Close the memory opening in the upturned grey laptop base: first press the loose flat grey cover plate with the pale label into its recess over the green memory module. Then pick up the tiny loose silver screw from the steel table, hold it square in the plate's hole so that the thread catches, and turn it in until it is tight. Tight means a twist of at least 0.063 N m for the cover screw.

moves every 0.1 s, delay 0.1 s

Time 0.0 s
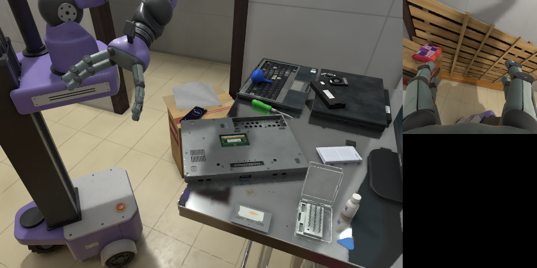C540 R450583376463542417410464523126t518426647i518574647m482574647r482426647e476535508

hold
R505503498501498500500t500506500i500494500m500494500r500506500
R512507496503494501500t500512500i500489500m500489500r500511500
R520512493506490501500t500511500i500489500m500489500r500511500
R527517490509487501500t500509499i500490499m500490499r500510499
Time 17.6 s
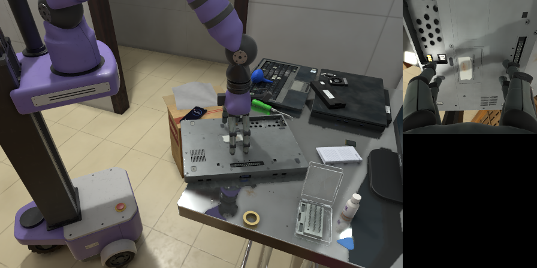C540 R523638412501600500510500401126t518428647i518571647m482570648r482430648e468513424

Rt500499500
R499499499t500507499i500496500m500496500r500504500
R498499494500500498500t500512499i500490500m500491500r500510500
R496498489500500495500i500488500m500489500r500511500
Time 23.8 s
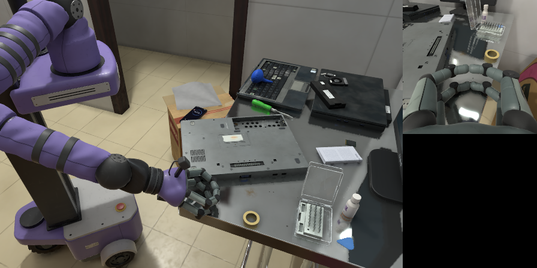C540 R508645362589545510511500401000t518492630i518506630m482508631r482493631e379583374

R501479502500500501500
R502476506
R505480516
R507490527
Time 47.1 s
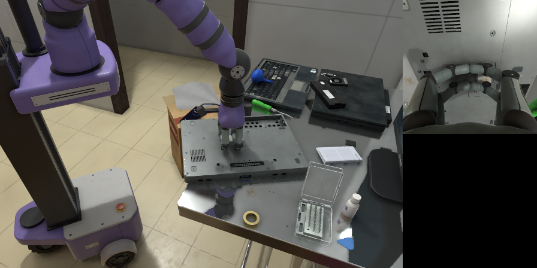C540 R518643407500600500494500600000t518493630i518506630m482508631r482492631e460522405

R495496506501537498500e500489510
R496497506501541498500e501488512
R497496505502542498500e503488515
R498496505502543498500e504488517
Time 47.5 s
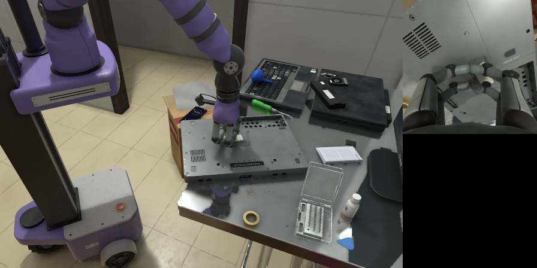C540 R517642409503600501543498590000t518493630i518506630m482508631r482492631e460516410

R498496505502543498500
R500496503504542497500i500498499
R501497502505541496500
R503498501508540494500
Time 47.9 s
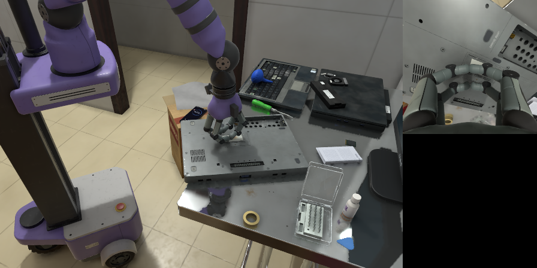C540 R516640411508600502589492546000t518493630i518506630m482508631r482492631e461512417

R505498501511540492500t500501499
R505498499512540490500
R506497499511539490500
R505497498511539490500
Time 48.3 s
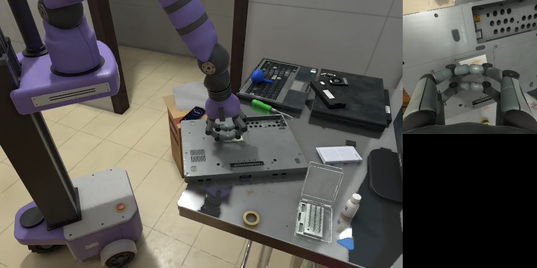C540 R519639411522597508597480484000t518493630i518506630m482508631r482492631e458510415

R504498497512538490500
R503498496514535487500
R502499496517532484500
R500500496519526481500e449535436
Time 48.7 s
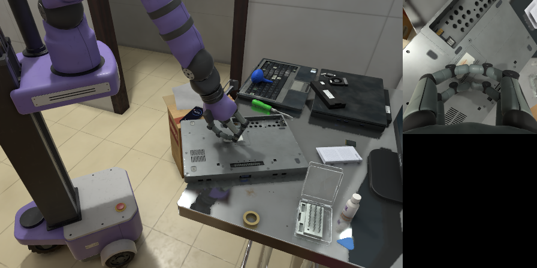C540 R521638410542591507567475430000t518493630i518506630m482508631r482492631e452510408

R499500496520520478500e438552431
R499499496521519475500e427573433
R499499496521520474500e425589445
R499500496518517475500e432590463
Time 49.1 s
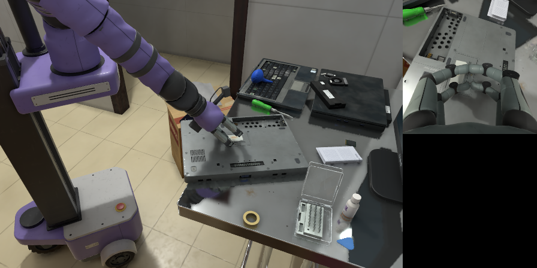C540 R522638409570570512531486406000t518493630i518506630m482508631r482492631e427531380

R499501498512510479500t500502499i500497498e444581480
R498503500506504484500
R499503500502501489500
R500502500501500493500t500501499i500498499
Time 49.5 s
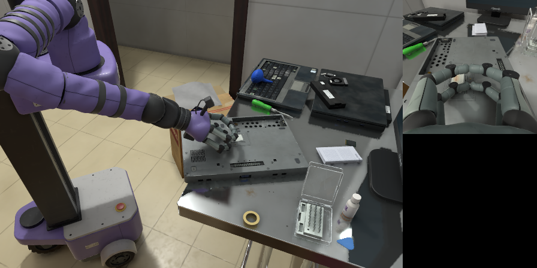C540 R522638407589545510511500401000t518493630i518506630m482508631r482492631e404564370

hold
hold
hold
R501500501
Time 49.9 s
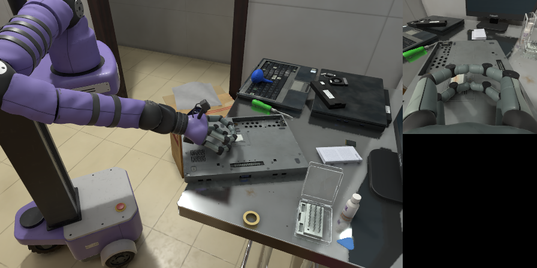C540 R522638407592539510511500401000t518493630i518506630m482508631r482492631e399572370

R503500501
R506501501
R507501501
R508500501
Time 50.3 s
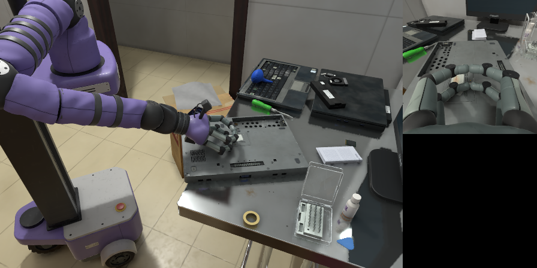C540 R523638408592539510511500401000t518493630i518506630m482508631r482492631e401572370

R508500500
R505501500
R502501501500499500500
hold
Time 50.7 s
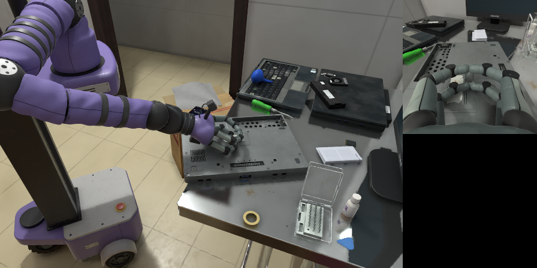C540 R526639408592539510511500401000t518493630i518506630m482508631r482492631e404572370

R500500500
hold
hold
R500500499500501500500
hold
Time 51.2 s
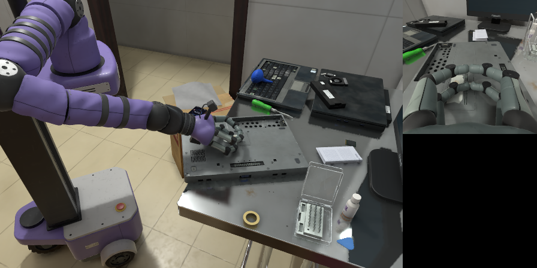C540 R526639408591539511512500401000t518493630i518506630m482508631r482492631e404573370

R500499499
hold
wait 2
R501500500t500502499i500497499
hold
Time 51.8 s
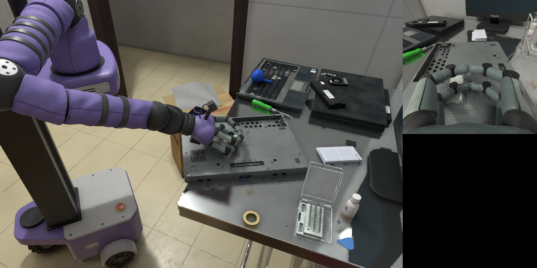C540 R526639408592539510511500401000t518493630i518506630m482508631r482492631e404572370

R500500501
Ri500498498
hold
R500500500t500501499
Ri500498499
R500501500
hold
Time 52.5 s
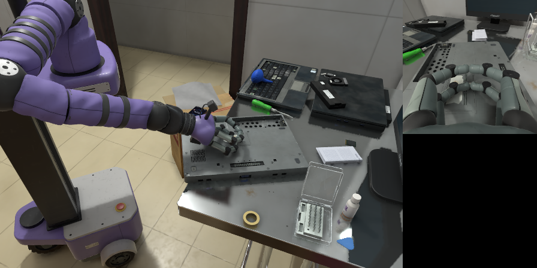C540 R526639408592539510511500401000t518493630i518506630m482508631r482492631e404573370

R500501500
hold
hold
R500501500
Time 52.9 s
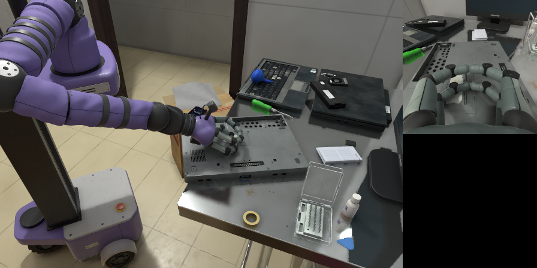C540 R527639408592539510511500401000t518493630i518506630m482508631r482492631e404573370

hold
hold
Rt500502499i500497499
hold
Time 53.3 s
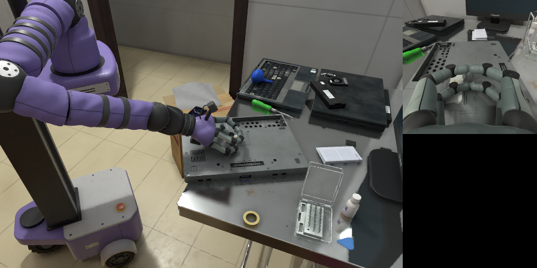C540 R527639408592539510511500401000t518493630i518506630m482508630r482492630e404573370

R499500500t500502500
hold
R499500499
R499500499t500501499i500498499
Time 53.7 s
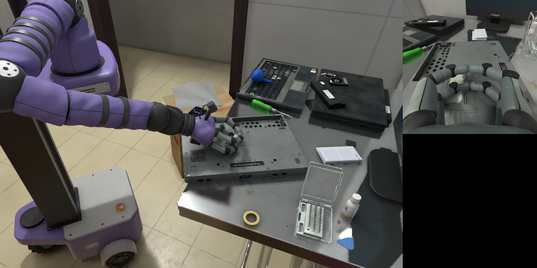C540 R526639408592539510511500401000t518493630i518506630m482508631r482492630e404573370

R498500500
hold
hold
hold
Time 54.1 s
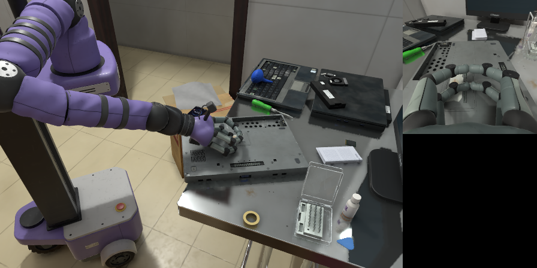C540 R526639408592539510511500401000t518493630i518506630m482508631r482492630e404573370

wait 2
Rt500499500i500501499m500500499r500500499
Rt500495500i500506500m500504500r500496500
Rt500494500i500508500m500506500r500494500
Rr500493501
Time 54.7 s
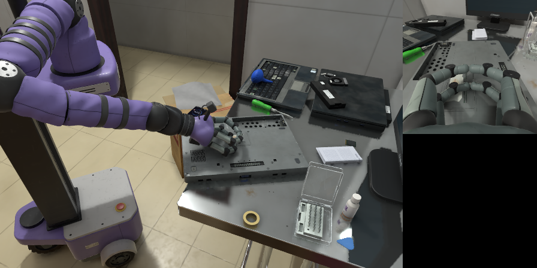C540 R526639408592539510511500401000t518491630i518507630m482509630r482492630e404573370

Rm500505501
Rm500504501r500496501
hold
hold
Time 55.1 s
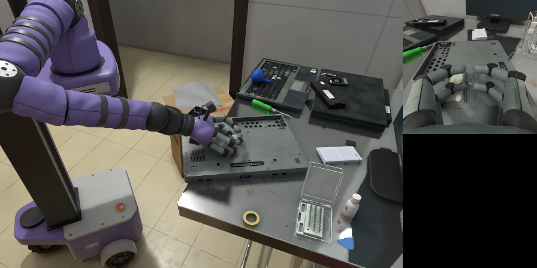C540 R526639408592539510511500401011t518486630i518514630m482515631r482485631e404573370

hold
R500496500m500501500
R500491500
R500486500m500499500r500501500
R500484500r500502500
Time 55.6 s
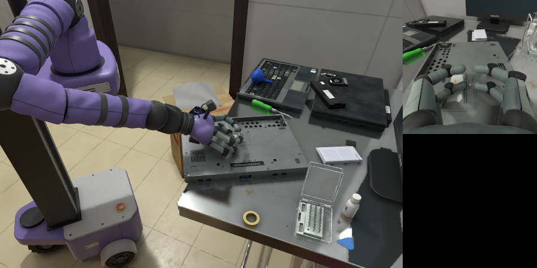C540 R526638408592539510511500401012t518486630i518514630m482516631r482484631e404571370

R500486500m500498500
R500490500
R500494500
hold
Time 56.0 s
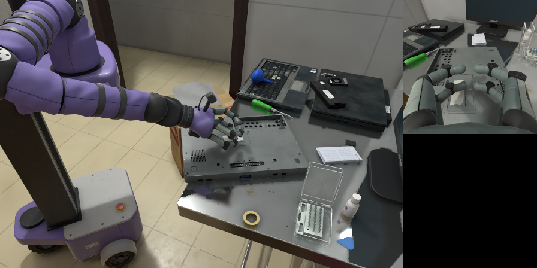C540 R526632408592539510511500401012t518486630i518514630m482514631r482486631e404566370

hold
hold
Rt500497503i500502503m500502502r500498502
Rt500485512i500515512m500515511r500485511
Rt500465518i500536518m500536518r500464518
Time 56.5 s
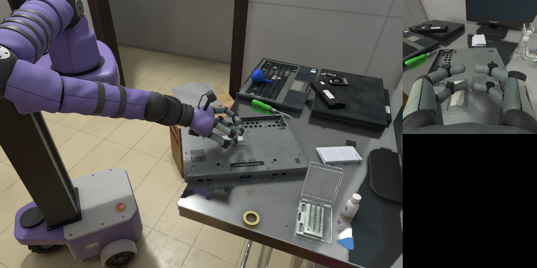C540 R526631408592539510511500401015t518484632i518515632m482515632r482485632e404565370

Rt500452513i500549513m500549513r500451513
Rt500458504i500544504m500544504r500456504
Rt500474498i500527498m500527498r500473498
Ri500512498
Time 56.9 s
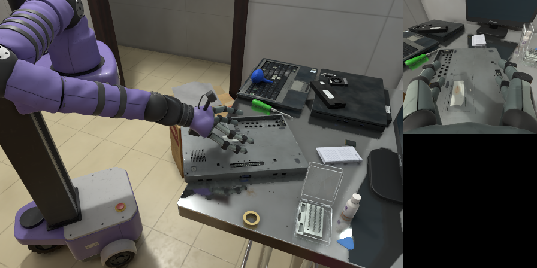C540 R526631408592539510511500401118t518433648i518567648m482567648r482433648e404565370

Rt500496499r500496499
hold
Rm500501500
R501499501498499501500t500510500i500495500m500494500r500505500
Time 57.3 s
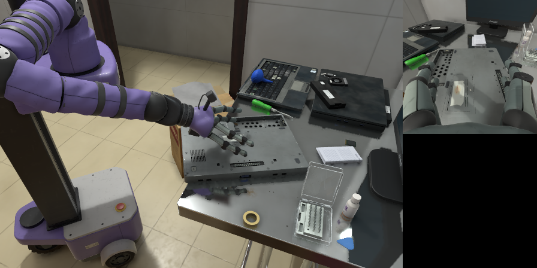C540 R526631408592539510511500401126t518426647i518574647m482573647r482427647e404565370

R502499503495496503500t500513500i500489500m500488500r500511500
R503498505492493505500t500511500i500489500m500489500r500511500
R504497507490490507500t500507499i500490499m500489499r500511499
R505496509489489508500t500506500i500490500m500489500r500511500
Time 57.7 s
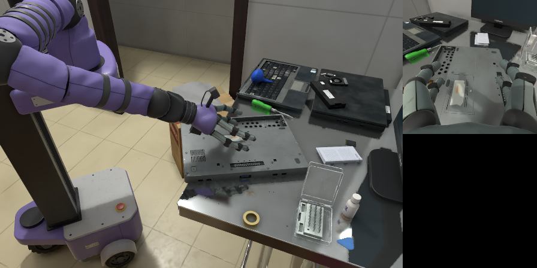C540 R527631409588545513519492402107t518439647i518563647m482562647r482438647e408558370

R506496510488489509500t500505500i500489500m500489500r500511500
R506496509487489509500t500505500i500488500m500488500r500512500
R506495509487488509500t500506500i500489500m500488500r500511500
R506495509488488509500t500507500i500489500m500488500r500512500
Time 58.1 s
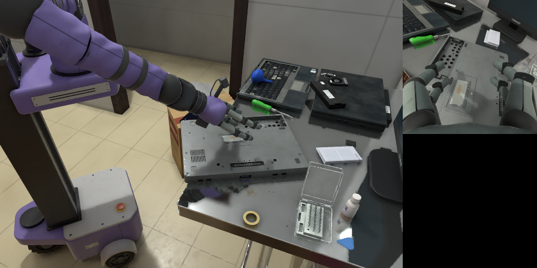C540 R529630414579558518537478410087t518446647i518549647m482548647r482452647e422539376

R506496510488489509500t500508500i500488500m500488500r500512500
R507496510487489509500t500509500i500488500m500488500r500512500
R507495510487489509500t500509500i500488500m500488500r500512500
R507495511488489509500t500509500i500488500m500488500r500512500
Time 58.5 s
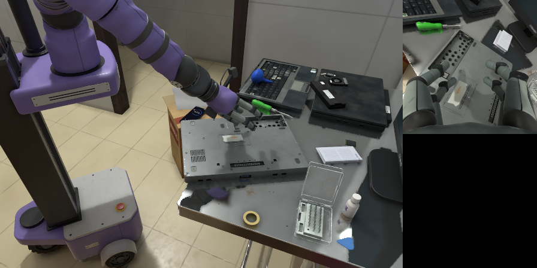C540 R531628418567572518556467424063t518456647i518536647m482534647r482466647e435522388

R507496511488489509500t500511500i500487500m500489500r500512500
R507496511487489509500t500512500i500494500m500495500r500506500
R507496511487488508500t500512500i500494500m500496500r500505500
R507496511488488508500t500506500i500498500
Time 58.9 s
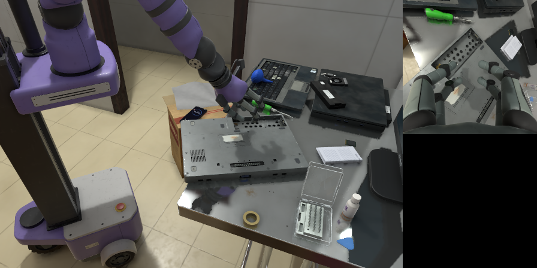C540 R534627423555583514572462441038t518470647i518524647m482523647r482477647e448510404

R508497510488489509500t500502499i500492498m500493498r500507498
R508497512487489509500t500502500i500499500m500499500r500501500
R508497512487489509500t500502500i500498500m500499500r500501500
R508498512487489508500t500504499i500497499m500497499r500503499
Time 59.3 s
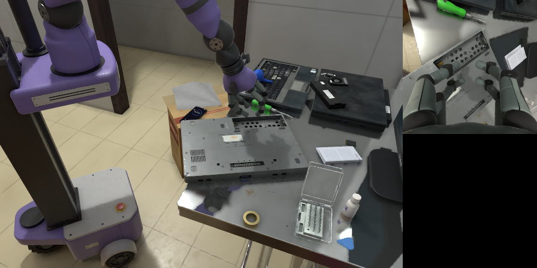C540 R537626428542591507585463463028t518475646i518519646m482519646r482481646e458504422

R508499513487488506500t500504500i500502500m500502500r500498500
R508500514488487504500i500502500
R508501514489486503500m500503501
R508502514489485502500
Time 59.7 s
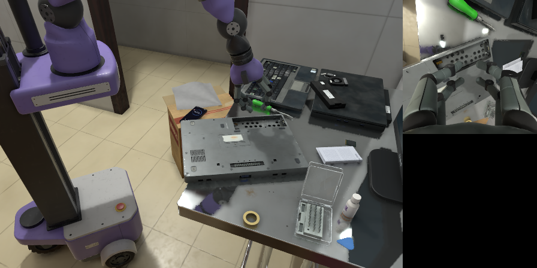C540 R540626433534594496593466486025t518479646i518520646m482520646r482480646e465503438

R508502514488485501500
R508503515488485501500
R508504515489485502500
R508504515489485502500
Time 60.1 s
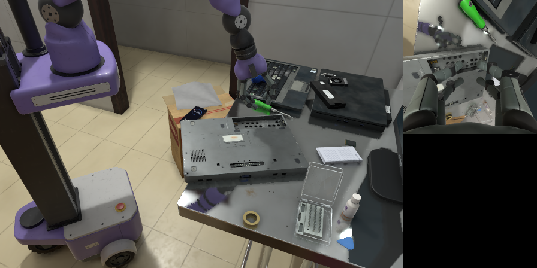C540 R544627439534593488594468514025t518479647i518520646m482521647r482479646e469504450

R508504515489485501500
R508504516489485501500
R508505515489485501500
R508505516489485501500
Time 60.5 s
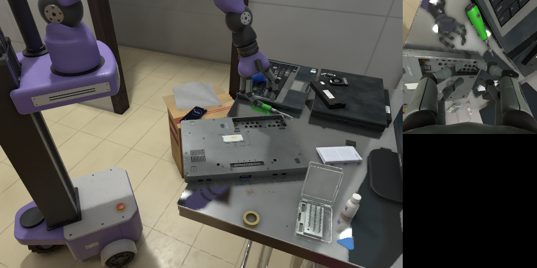C540 R547629446536591481588474540025t518479647i518520646m482521647r482479646e473507462

R507505516488485501500
R507504516488485501500
R507504516489485501500
R507505516489485502500
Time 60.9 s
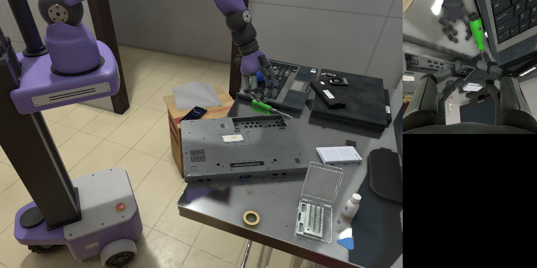C540 R551631453539588474576485563025t518479647i518520646m482521647r482479646e475510476

R507506516489485502500
R506505514490487501500
R505503511492489500500
R503502507495493500500
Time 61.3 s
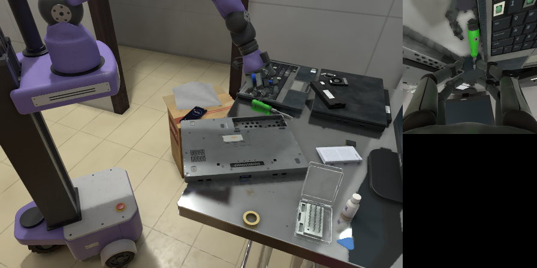C540 R554633459544585469561497579025t518479647i518520646m482521647r482479646e475515487

R501501503
hold
hold
R497506498
